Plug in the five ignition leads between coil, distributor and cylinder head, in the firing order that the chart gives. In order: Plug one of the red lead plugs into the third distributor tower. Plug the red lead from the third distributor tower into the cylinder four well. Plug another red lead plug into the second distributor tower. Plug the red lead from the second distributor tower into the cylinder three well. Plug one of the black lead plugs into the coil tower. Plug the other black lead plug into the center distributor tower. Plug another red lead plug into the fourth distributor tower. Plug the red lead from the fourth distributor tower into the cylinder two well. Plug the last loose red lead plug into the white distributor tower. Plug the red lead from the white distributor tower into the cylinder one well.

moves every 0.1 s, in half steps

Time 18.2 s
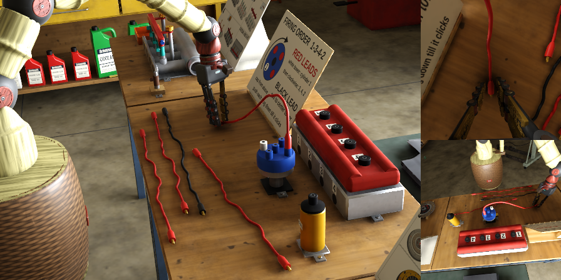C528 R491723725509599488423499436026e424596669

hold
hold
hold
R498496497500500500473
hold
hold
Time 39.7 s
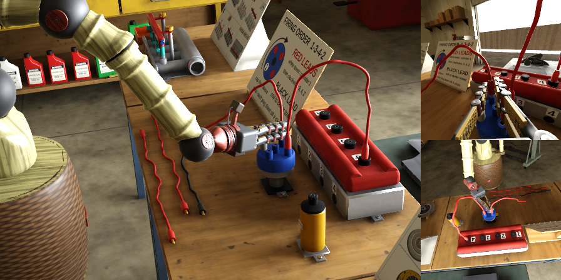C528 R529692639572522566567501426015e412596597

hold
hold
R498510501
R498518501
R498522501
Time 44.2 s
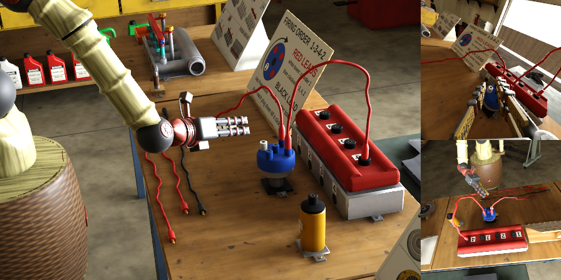C528 R500683627564534569575453454026e395579593

R433468498449458466500
R434470502452458466500
R433470508455456467500
R433474518455452467500
R435480527456448468500
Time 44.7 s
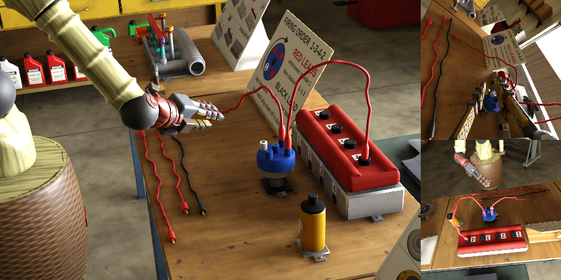C528 R484676629549546574563422507026e380571596

R442486539459446469500
R448492547462444469500
R455496554464442469500
R462502559466442471500
R469506561468440471500
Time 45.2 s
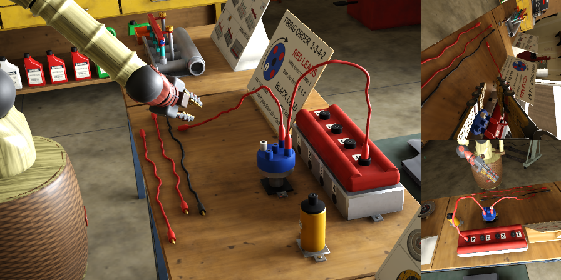C528 R473676642527561575525421556026e373569599

R473510563468440471500
R478512564471438472500
R481510564472438473500
R483512563475436476500
R483510563475436476500
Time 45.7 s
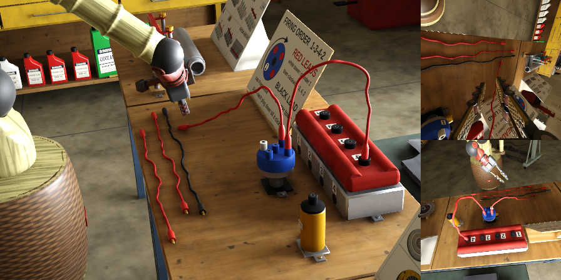C528 R468680659503575566470438573026e379569602

R484512562478436477500
R484510562478438477500
R483512560479438478500
R483510560479436478500
R481512562479434478500
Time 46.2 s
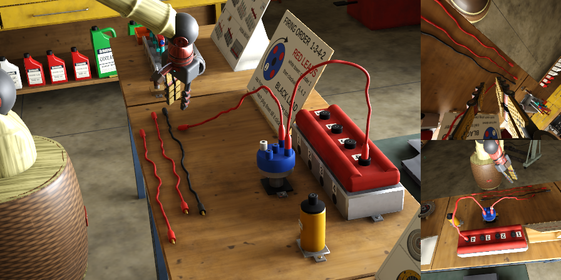C528 R464684676487588545423462552026e388569610

R484510562480434477500
R483512560482436479500
R482512559482436479500
R483514558482434479500
R483516558482434479500
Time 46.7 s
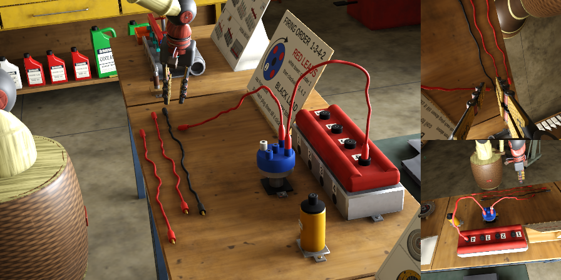C528 R460688692486597519401485503026e394571623

R485520556483434480500
R485524556484434479500
R488526554484434479500
R488528554486434481500
R491532554487434480500
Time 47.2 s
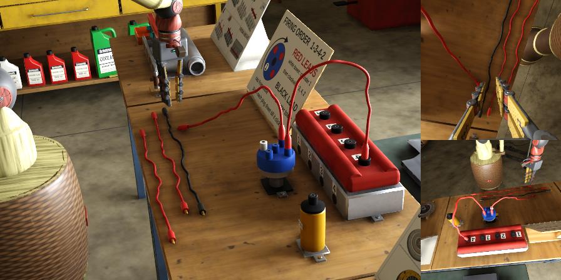C528 R457695707498600499415497447026e396576638

R493540553488436481500
R496550551488440484500
R501554552490450487500
R504552542496468491500
R506540528499486496500
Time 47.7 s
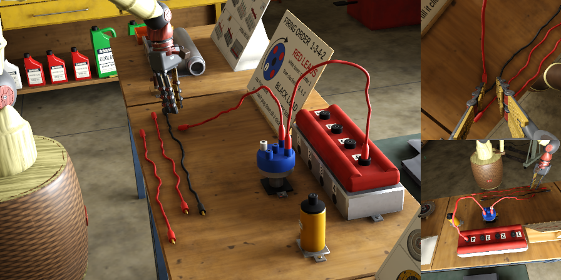C528 R457709720511599491444499417026e397585651

R503520510502496499500
R500504500
hold
hold
hold
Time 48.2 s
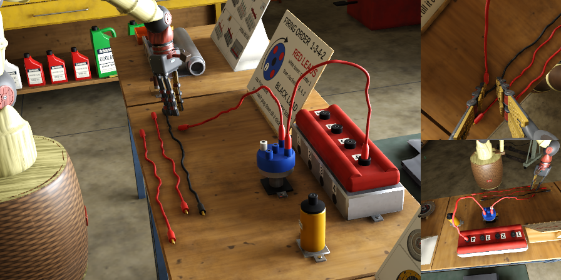C528 R457710721511599492445499417026e398587653

hold
R510510500500506497500
R520526503500512497500
R522540503499514498500
R521542502500512500500
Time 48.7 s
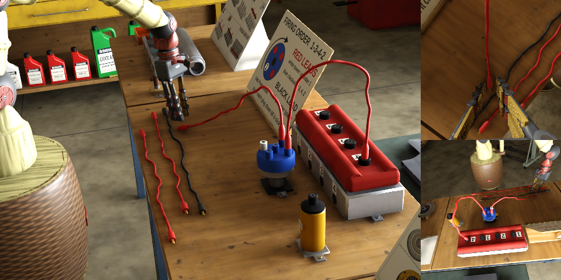C528 R461717722512599490439499421026e401591656

R513538498
R505532494502504499500
R501522494
R499516496
R500506497
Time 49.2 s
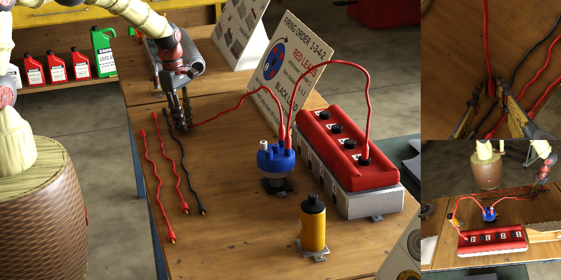C528 R463724722512599490436500423026e404596658

Re508504514
hold
R498496497500500500473
hold
R499496498
hold
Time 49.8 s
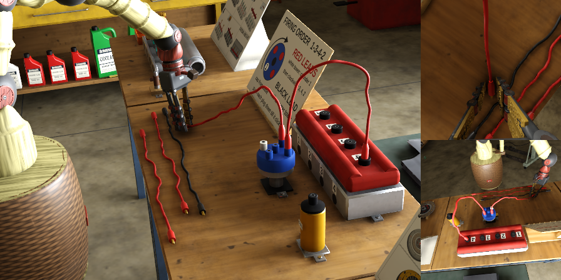C528 R463725722511599490436500423024e404596659

hold
hold
hold
hold
hold
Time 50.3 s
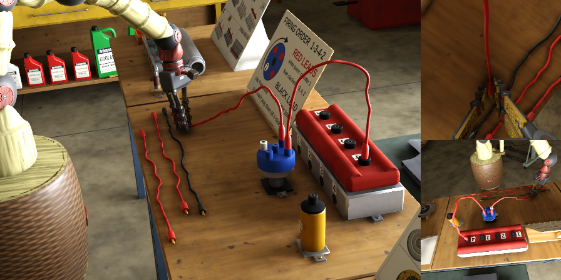C528 R463725722511599490436500423015e404596659

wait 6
R498494497
hold
hold
hold
R500476497
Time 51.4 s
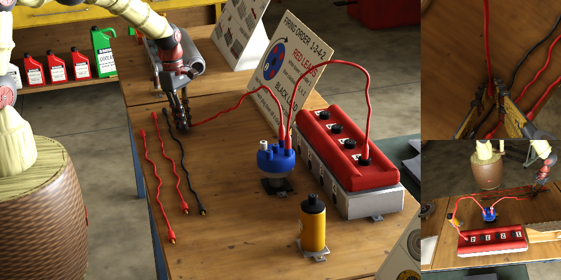C528 R463724722512599490436500423015e404596659

R504454495
R515434486498500497500
R530430473492500493500
R553430460486500485500
R570436447480502480500
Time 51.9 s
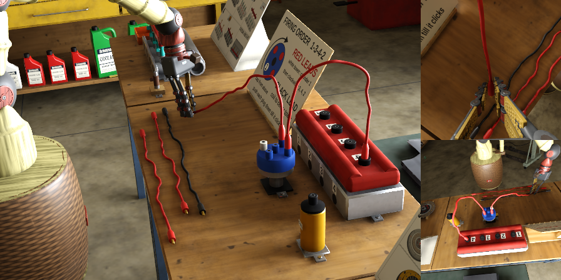C528 R469710717517598486437500423015e403588655

R585444436476502475500
R593448430475502474500
R596452428474502472500
R597452429474502472500
R596452428473502470500
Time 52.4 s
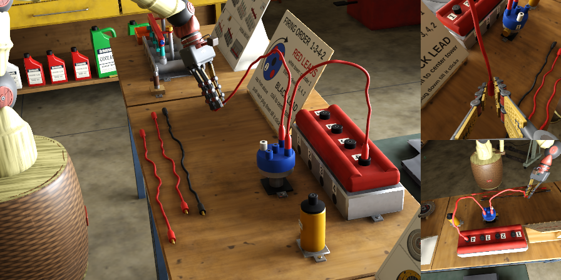C528 R493698701536587467435498424015e407587654

R596454428473500470500
R596452428474500469500
R597452427474502469500
R597454427476502471500
R596460425474500472500
